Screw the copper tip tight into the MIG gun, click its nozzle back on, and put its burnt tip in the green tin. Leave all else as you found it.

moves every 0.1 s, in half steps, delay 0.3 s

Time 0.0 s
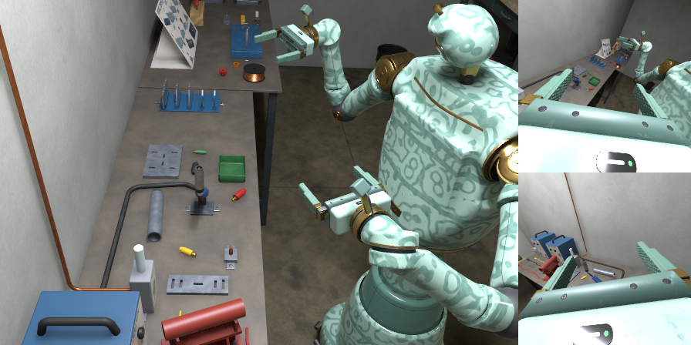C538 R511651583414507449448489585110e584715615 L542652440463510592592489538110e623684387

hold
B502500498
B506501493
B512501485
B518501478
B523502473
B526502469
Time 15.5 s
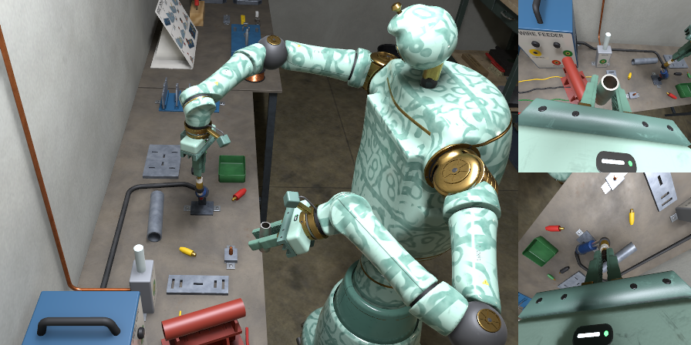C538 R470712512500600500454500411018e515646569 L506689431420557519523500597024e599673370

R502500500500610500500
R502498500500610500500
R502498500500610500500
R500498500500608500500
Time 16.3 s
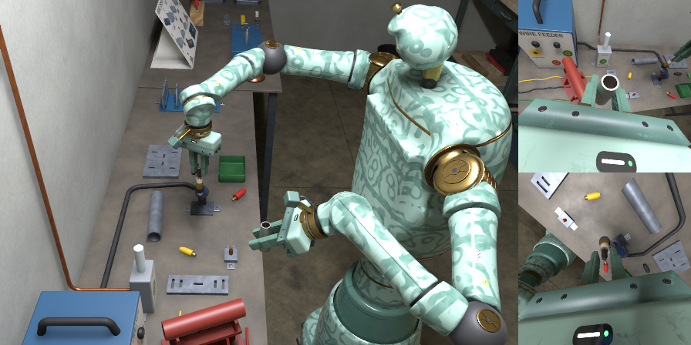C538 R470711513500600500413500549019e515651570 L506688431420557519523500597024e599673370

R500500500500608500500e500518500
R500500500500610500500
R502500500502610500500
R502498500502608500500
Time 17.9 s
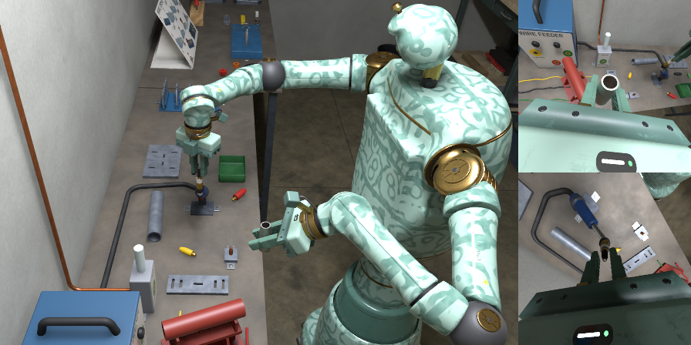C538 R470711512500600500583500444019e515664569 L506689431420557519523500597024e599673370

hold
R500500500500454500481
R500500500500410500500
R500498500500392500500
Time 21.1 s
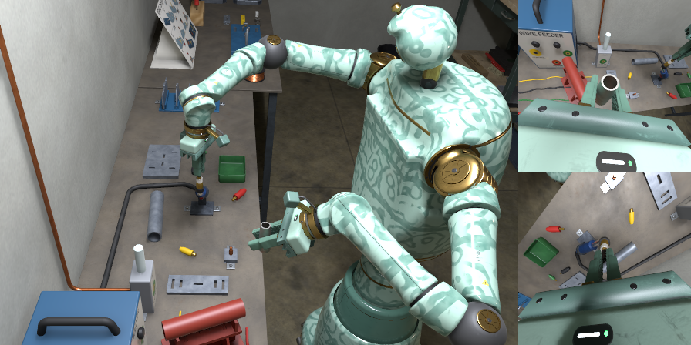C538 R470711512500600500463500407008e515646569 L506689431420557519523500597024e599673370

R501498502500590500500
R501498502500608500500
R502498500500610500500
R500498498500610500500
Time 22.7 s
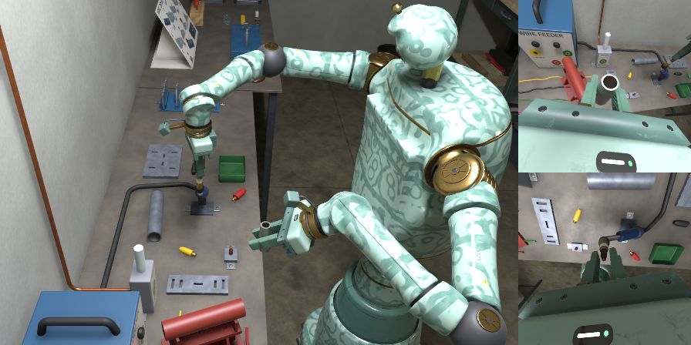C538 R470711513500600500475500597019e514653570 L506689431420557519523500597024e599673370

R500500500502610500500
R500500498500610500500
R502500500500610500500
R502498500500610500500
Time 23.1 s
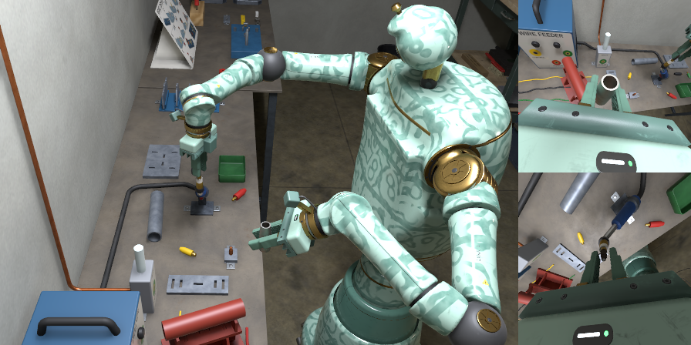C538 R470711513500600500552500585019e514656570 L506688431420557519523500597024e599674370

R502498500500610500500
R502500500500608500500e501524496
R500500500500608500500
R502500500500610500500
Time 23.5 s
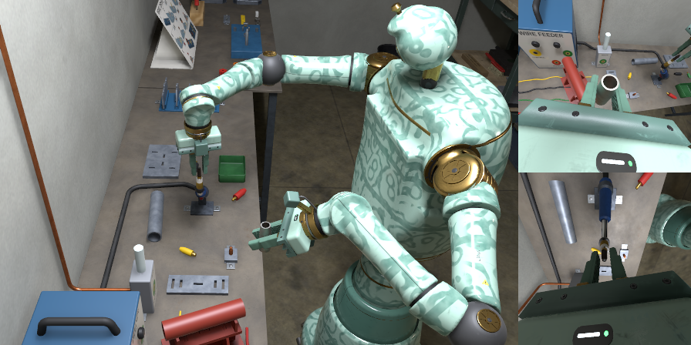C538 R470711513500600500598500521019e514659570 L506689431420557519523500597024e599674370

R502500500502602500500
R500498500502564500500
R500500500500524500500
hold
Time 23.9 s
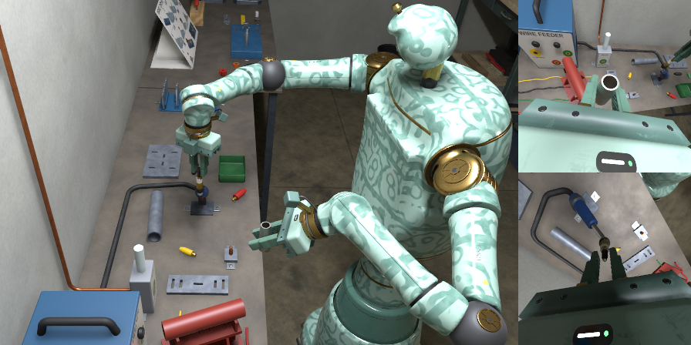C538 R470711513500600500583499444019e515664569 L506689431420557519523500597024e599673370

hold
R502498500500454500481
R502498500500410500500
R502498500500392500500
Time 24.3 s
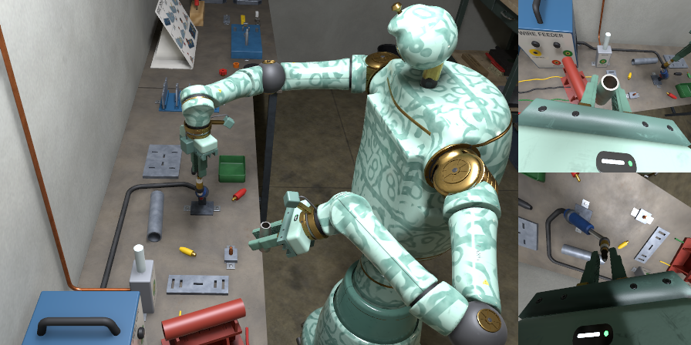C538 R470711512500600500563500422019e515665569 L506689431420557519523500597024e599673370

R500498502500392500500
R500498502500392500500
R500498500500392500500
R502498500500390500500
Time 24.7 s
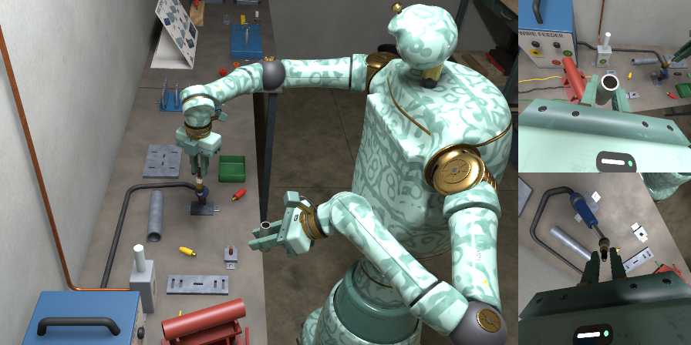C538 R470711512500600500593500464019e515662569 L506689431420557519523500597024e599673370

R502496500500390500500
R502496500500390500500
R504494501500390500500
R504492501500390500500
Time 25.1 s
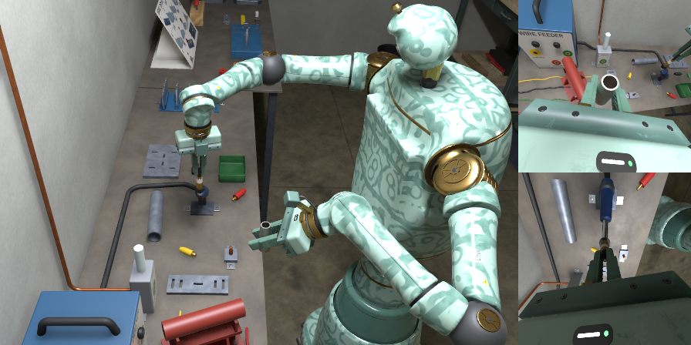C538 R470711513500600500591500542008e514658570 L506689431420557519523500597024e599673370

R504492501500390498500e500490498
R504492501500392498500
R504492501500392500500
R503492503500390500500
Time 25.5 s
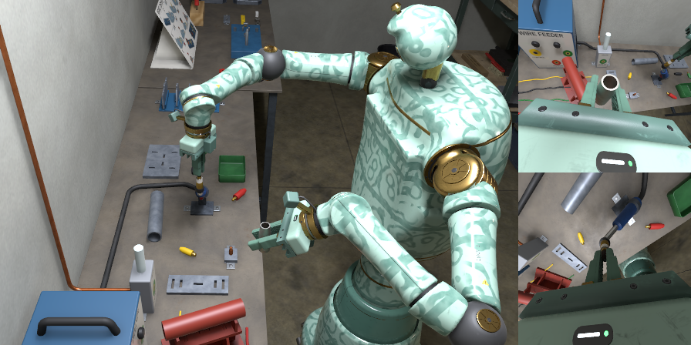C538 R469711512499600500532500595008e514654570 L506689431420557519523500597024e599673370

R503492503500390498500
R503492503500390500500
R503492503500390500500
R503492503502392500500
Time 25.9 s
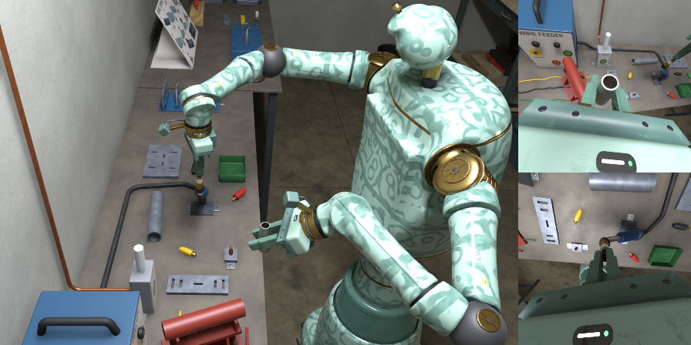C538 R469711512499600500463500593008e515652570 L506689431420557519523500597024e599673370

R503492505502392500500
R503492505500390500500
R501492504500392500500
R501492504502392500500
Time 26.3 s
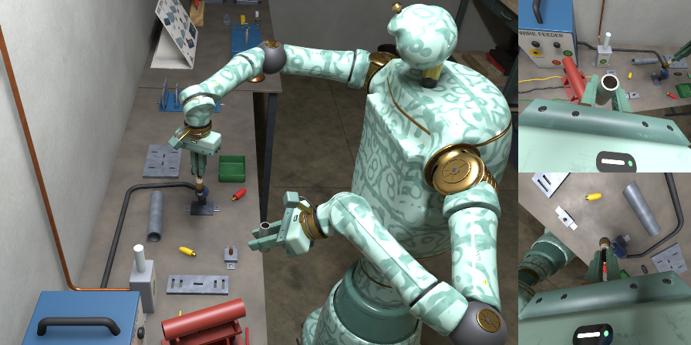C538 R470711512500600500404500528008e515650570 L506689431420557519523500597024e599673370

R501492504502392500500
R501492504500390500500
R501492504500398500500
R499492504502436500500
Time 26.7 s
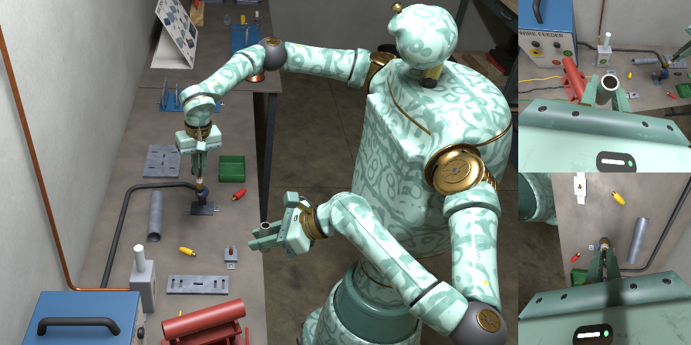C538 R470711512500600500413500451008e515647569 L506689431420557519523500597024e599673370

R499492504502476500500
hold
hold
R499492504500546502511
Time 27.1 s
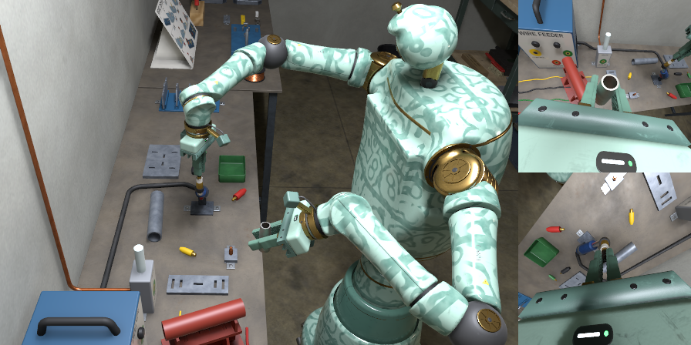C538 R470711512501600500463500407008e515646569 L506689431420557519523500597024e599673370

R499494504500590502500
R501498502500608500500e498512501
R502502500500610498500
R500504500500610500500
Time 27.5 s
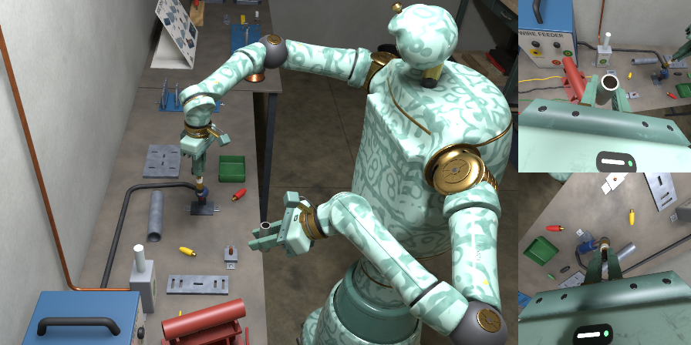C538 R470711512500600500454500411019e515645569 L506689431420557519523500597024e599673370

R500502500500610500500
R502500500500610500500
R502500500500608500500
R502500500500608500500
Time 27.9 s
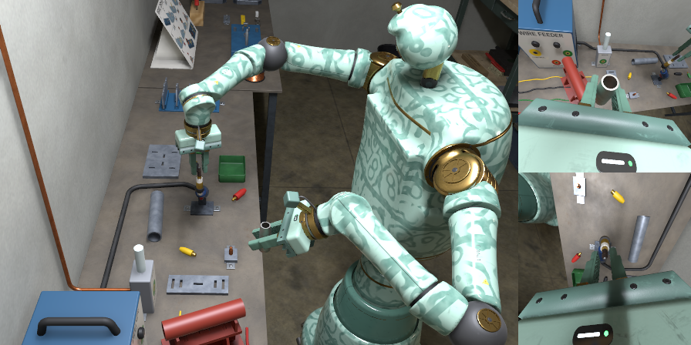C538 R470711513500600500404500471019e515648570 L506689431420557519523500597024e599673370

R500498500500610500500e500514502
R502498500502610500500
R502500500502610500500
R502498499500608500500
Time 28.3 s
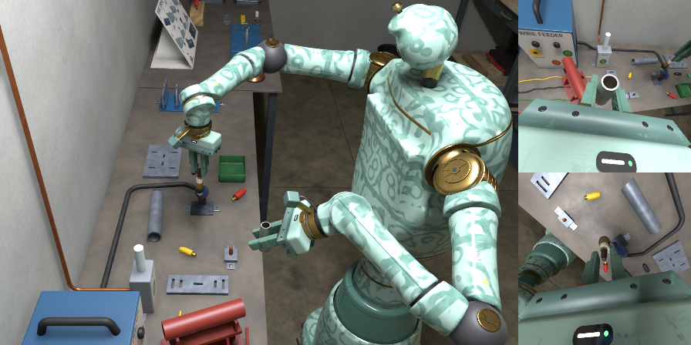C538 R470711513500600500413500549019e515650570 L506689431420557519523500597024e599673370

R500498498500608500500
R502500500500610500500
R502500500500610500500e500520502
R501500502500610500500
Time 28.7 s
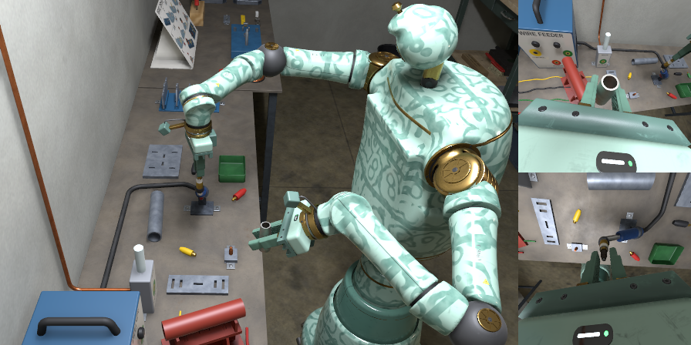C538 R470711513500600500475500597019e515652570 L506689431420557519523500597024e599673370

R500500500500608500500
R500498500502610500500
R502500500502610500500
R502498500500610500500
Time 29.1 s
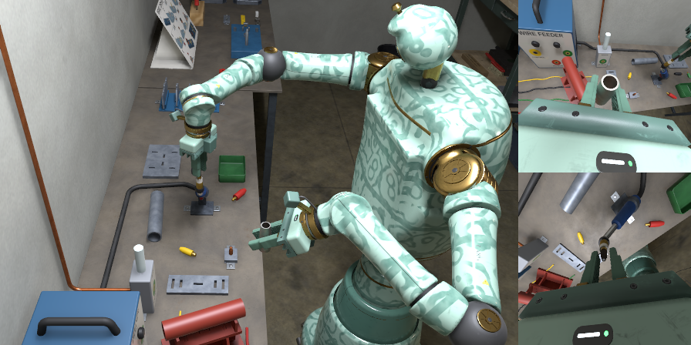C538 R470711513500600500553500585019e514656570 L506689431420557519523500597024e599673370

R502498500500608500500
R502500500500608500500
R500500498500608500500
R500500500500610500500e501524494
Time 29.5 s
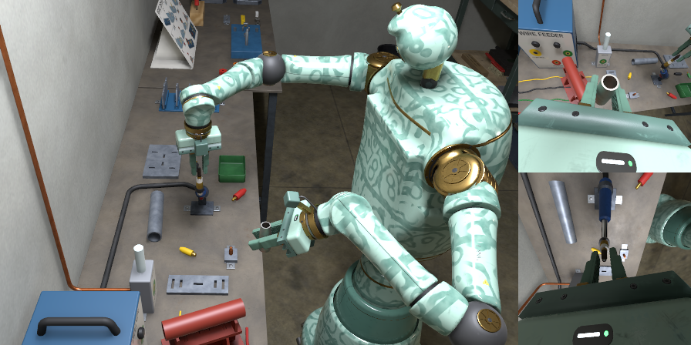C538 R470711513500600500598500521019e514659570 L506689431420557519523500597024e599673370

R502498500500602500500
R502500500500564500500
hold
R502500500500504500500
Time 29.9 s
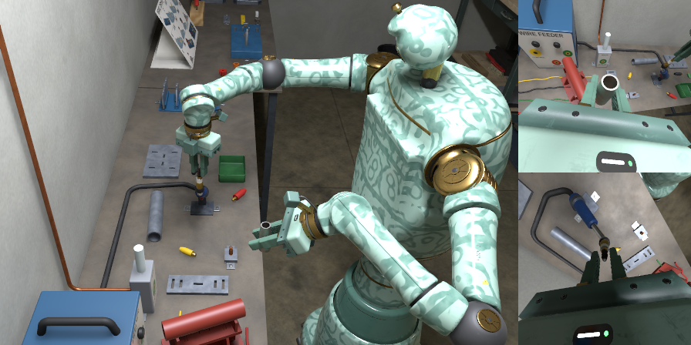C538 R470711512500600500583500444019e515663569 L506688431420557519523500597024e599673370

hold
hold
R500498500500454500481
R500498500500410500500
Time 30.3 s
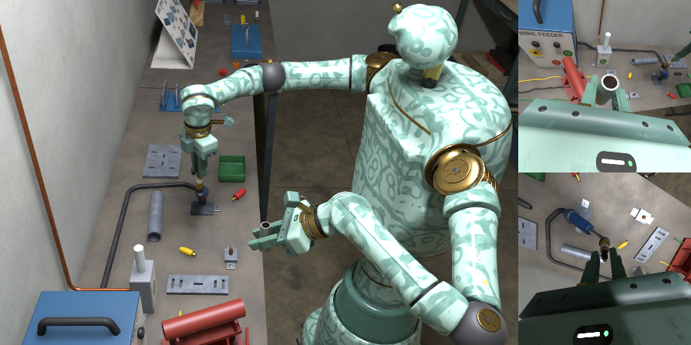C538 R470711512500600500563500423019e515665569 L506689431420557519523500597024e599673370

R500498502500392500500
R502498500500392500500
R502498500500390500500
R502498500500390500500
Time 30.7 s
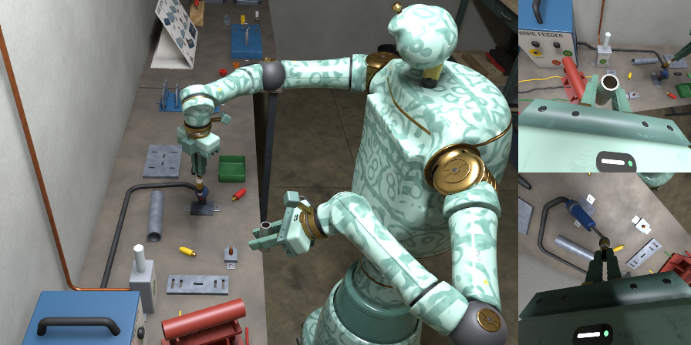C538 R470711513500600500584500446008e515663569 L506689431420557519523500597024e599673370

R502496500500390500500
R502496500500390500500
R502494500500392500500
R502494500500392500500
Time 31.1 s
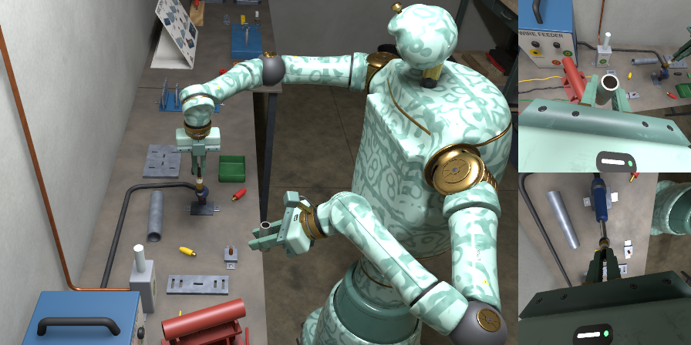C538 R470711513500600500597500524008e514659570 L506689431420557519523500597024e599673370

R502492500500390500500
R504492501500390500500
R504490501500390500500
R503490503500390500500e500490502
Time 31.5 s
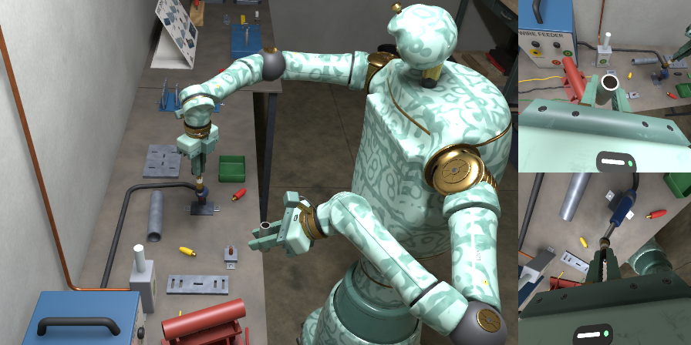C538 R470711512500600500551500586008e514655570 L506689431420557519523500597024e599673370

R503490503500390500500
R503490503500392500500
R503490503500392500500
R503490503500392500500
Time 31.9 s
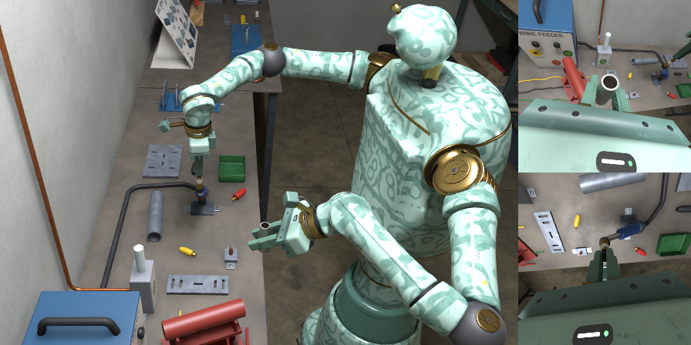C538 R469711512500600500472500596008e514652570 L506689431420557519523500597024e599673370

R503490503500390500500
R501490502500390500500
R501490502500390500500
R501490504500392500500
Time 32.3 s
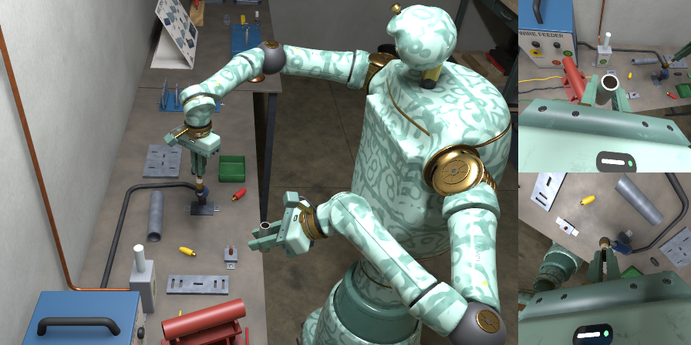C538 R470711512500600500417500556008e515650570 L506689431420557519523500597024e599674370

R501490504502392500500
R501490504502390500500
R501490504500392500500
R501490504500400500500
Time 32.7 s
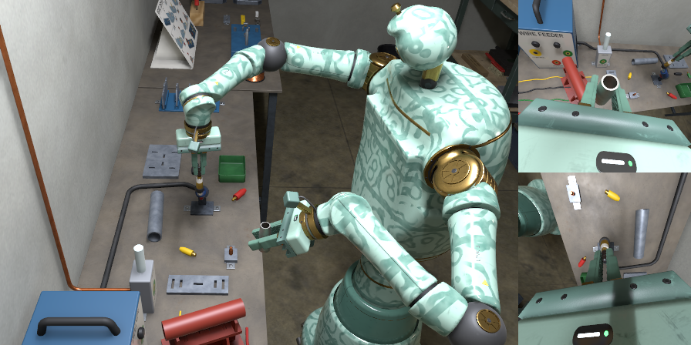C538 R470711512500600499405500469008e515648569 L506689431420557519523500597024e599674370

R501490504500436500500
hold
R500490502500496500500
hold
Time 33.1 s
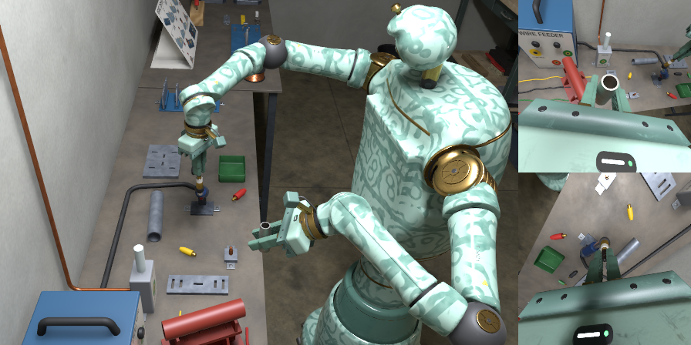C538 R470711512500600500455500411008e515646569 L506689431420557519523500597024e599674370

hold
R499492504501546502511
R499492504501592502500
R501496502500610500500
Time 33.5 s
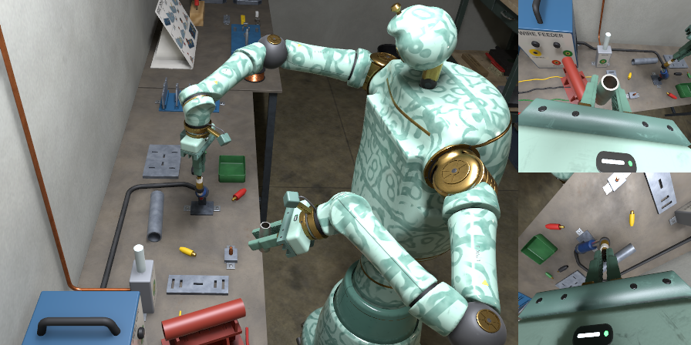C538 R470711512501600500466500406008e515646569 L506689431420557519523500597024e599674370

R502502500498610500500
R500504500500610500500e499518504
R502502500500610500500
R502500500500610500500
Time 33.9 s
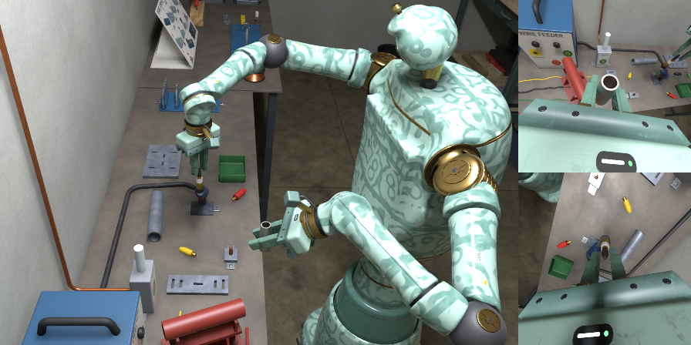C538 R470710513500600500423500436019e515646569 L506688431420557519523500597024e599674370

R502500500500608500500
R500500500500608500500
R500498500500608500500
R502498500500610500500
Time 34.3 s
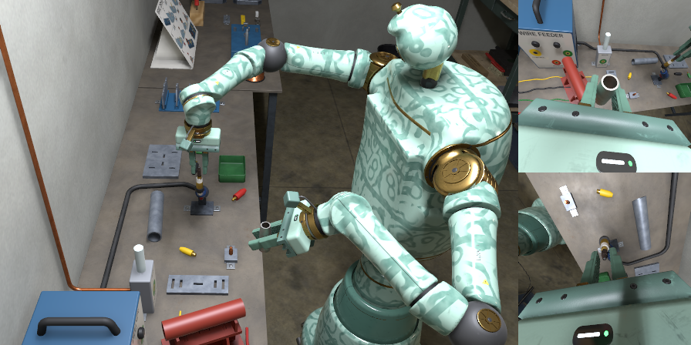C538 R470711513500600500401500511019e515649570 L506689431420557519523500597024e599673370

R502500500500610500500
R502500500502610500500
R500498500502608500500e500518500
R500498498500608500500
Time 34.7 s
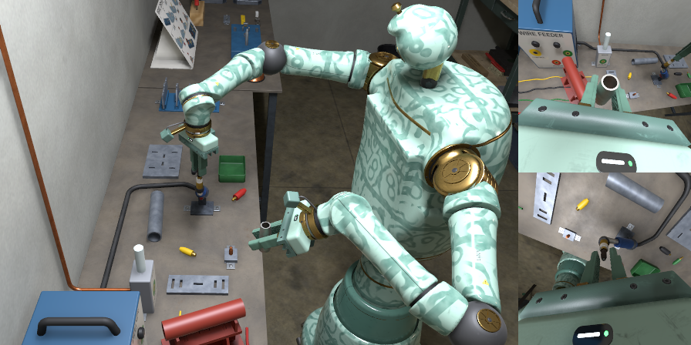C538 R470711513500600500439500579019e515651570 L506689431420557519523500597024e599673370

R502500500500610500500
R502500500500610502500
R502500500500610500500
R502498500500610500500
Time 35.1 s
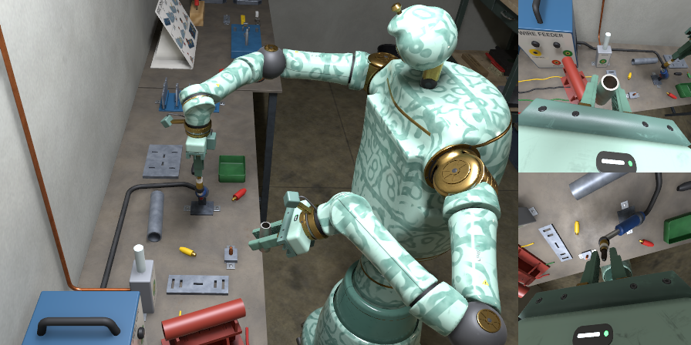C538 R470711512500600500515500599019e514654570 L506689431420557519523500597024e599674370

R500498500502610500500
R502500500500608500500
R502500500500608500500
R502500500500610500500
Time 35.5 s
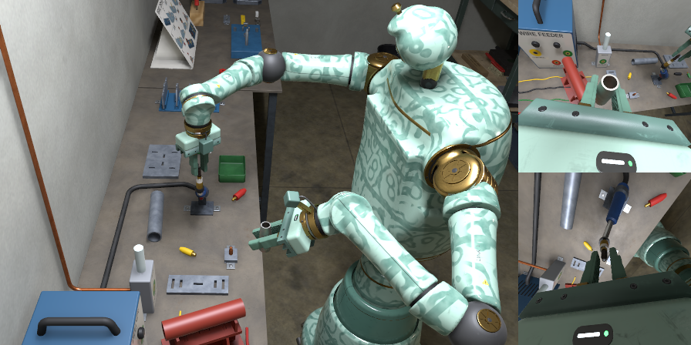C538 R470711513500600500582500557019e514657570 L506688431420557519523500597024e599674370

R500498500500610500500
R500498500500610500500
R502500500500602500500e501524494
R502500500500564500500
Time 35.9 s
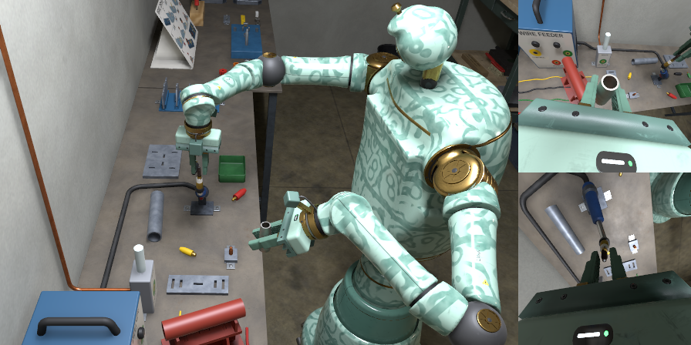C538 R470711513500600500598500481019e514660570 L506689431420557519523500597024e599674370

R502500500500524500500
hold
hold
R502498500500456500481
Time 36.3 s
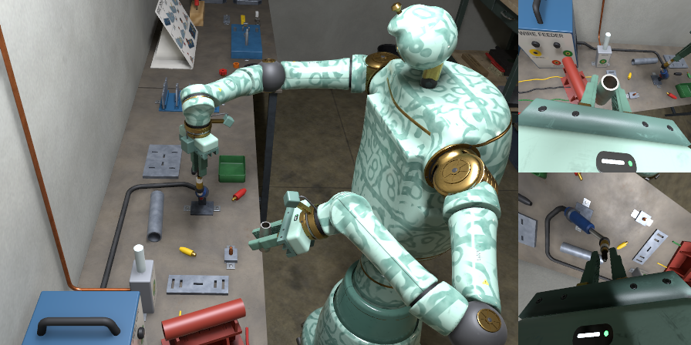C538 R470711513500600500565500424019e515664569 L506688431420557519523500597024e599673370

R502498500500414500500
R500498502500396500500
R500498500500394500500
R502498500500396500500
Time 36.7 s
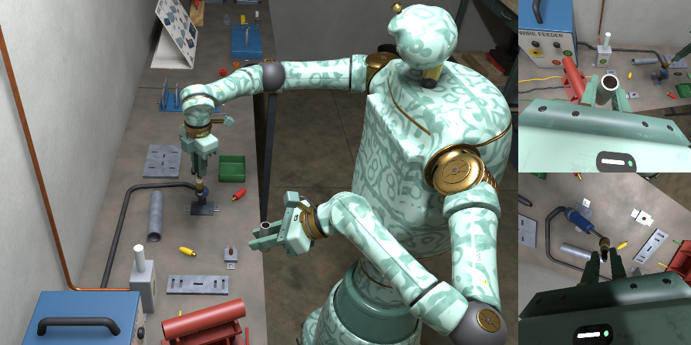C538 R470711512500600500572500431013e515664569 L506689431420557519523500597024e599673370

R502498500500396500500
R502498500500396500500
R502496500500396500500
R502496500500394500500
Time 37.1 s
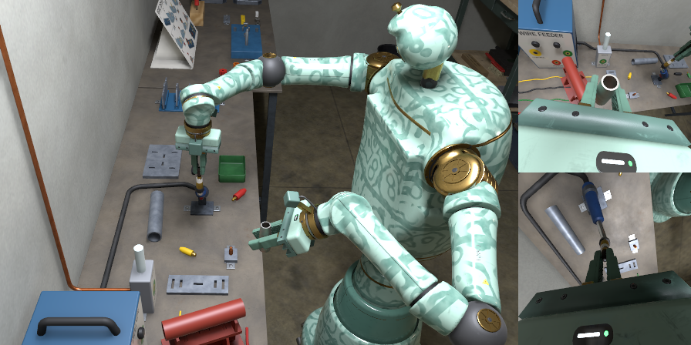C538 R470711513500600500600500500008e514660570 L506689431420557519523500597024e599673370

R502494500500396500500
R504492501500394500500
R504492501500394500500
R504492501500396500500
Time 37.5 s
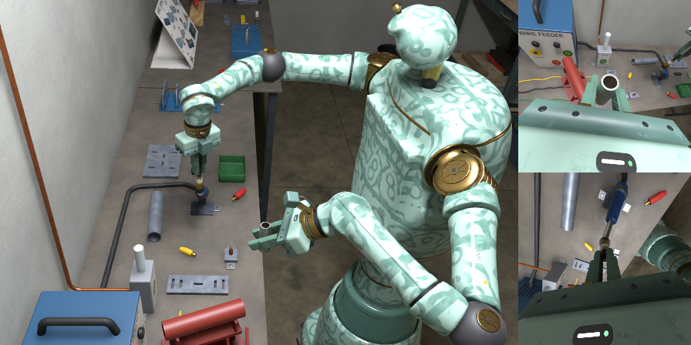C538 R469711513500600500572500570008e514656570 L506689431420557519523500597024e599673370

R504492501500396500500
R504492501500396500500
R503492503500394500500
R503492503500394500500
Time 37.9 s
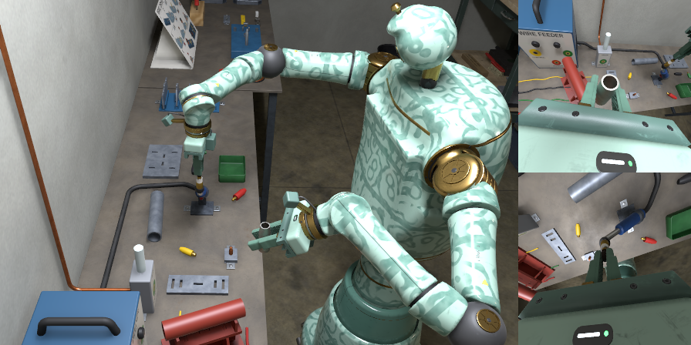C538 R469711512500600500503500600008e514653570 L506689431420557519523500597024e599673370

R503492503500396500500
R503492503500396500500
R503492505500396500500e500492500
R503492505500396500500e500494500
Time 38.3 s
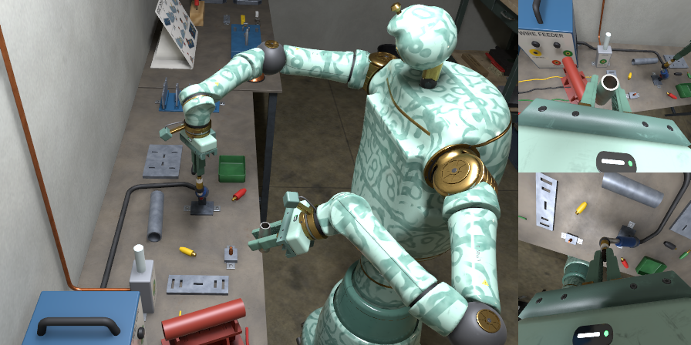C538 R469711512500600500432500573008e515650570 L506689431420557519523500597024e599673370

R503492505500396500500
R501492504502396500500
R501492504502396500500
R501492504500396500500
